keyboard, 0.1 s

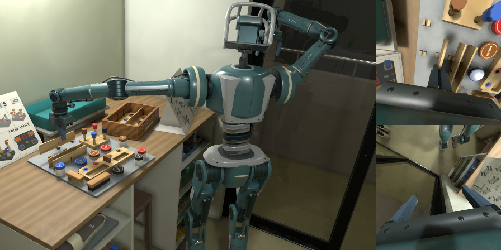R 455 397 1790, 0 100 0, -97 0 -25, 110. L -536 771 1400, 0 100 -1, 84 0 -54, 4. Base. Camera 869, 3 43 90, 100 -7 0

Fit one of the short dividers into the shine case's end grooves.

L> d10 r15 w11 e3 x4
